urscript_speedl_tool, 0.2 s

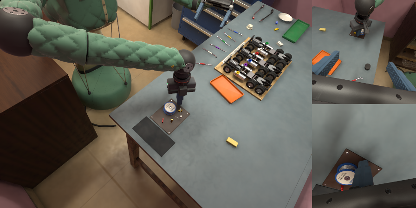R 158 701 453, 10 97 -21, 99 -7 11, 0. L 267 488 736, -40 60 -70, -81 13 57, 110. Camera 1532, 6 85 53, 100 -7 0

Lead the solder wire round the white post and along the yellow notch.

speedl(in_tool([0.006, -0.001, 0.022, 0.04, 0.27, 0.02]), a=5) # right
rq_move(255) # right
speedl(in_tool([0.000, 0.000, -0.001, 0.00, 0.00, 0.00]), a=5) # left
rq_move(0) # left
